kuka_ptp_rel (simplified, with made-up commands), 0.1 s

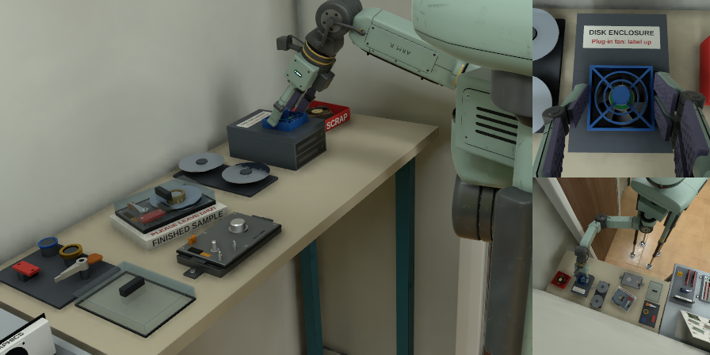R joints 63 86 -68 93 -98 79 9, 856 -135 97, 53 18 -83, 32 -95 0, 67. Torso joints 618. Base. Camera -213 619 557, 76 -49 -42, -57 -81 -9

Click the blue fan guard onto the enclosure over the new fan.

GRIP(55.0)
